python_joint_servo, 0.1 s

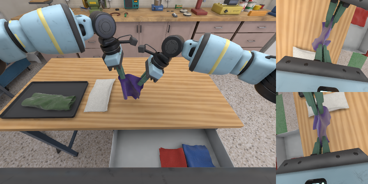R joints 111 27 -88 88 106 -63 -32, 537 -12 1009, 1 54 -84, 100 -1 0, 5. L joints 124 24 -97 83 108 -79 -32, 547 70 1041, 0 -20 -98, -100 1 0, 3. Torso joints 446. Base. Head 0 49. Camera 169 0 1357, 66 0 -75, 0 -100 0
right.servo_j([1.931, 0.478, -1.532, 1.543, 1.842, -1.101, -0.566])
right.gripper.move(0.005)
left.servo_j([2.167, 0.414, -1.700, 1.451, 1.877, -1.380, -0.565])
left.gripper.move(0.003)
torso.move(0.446)
base.move(0.000, 0.000, 0.000)
head.move(-0.001, 0.849)

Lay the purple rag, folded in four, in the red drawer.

right.servo_j([1.942, 0.482, -1.539, 1.562, 1.834, -1.110, -0.546])
right.gripper.move(0.007)
left.servo_j([2.168, 0.424, -1.700, 1.478, 1.873, -1.375, -0.548])
left.gripper.move(0.000)
